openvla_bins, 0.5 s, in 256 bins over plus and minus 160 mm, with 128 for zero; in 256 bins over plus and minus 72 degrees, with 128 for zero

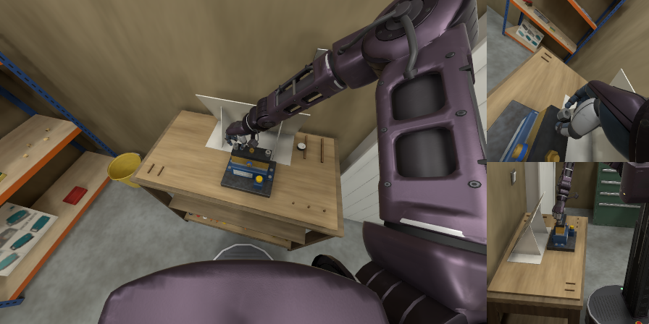R -26 -60 584, 0 54 84, -89 -38 25, 18, tips 13 18 104, 13 61 105, 5 36 62, -8 34 55, -18 33 50. Base. Head 0 57. Camera 654, 0 -54 -84

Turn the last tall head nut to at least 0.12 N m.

128 128 128 128 128 128 24 128 132 128 128 123 128 128 128 128 128 128 128 128 128 128 128 128 128 128 128
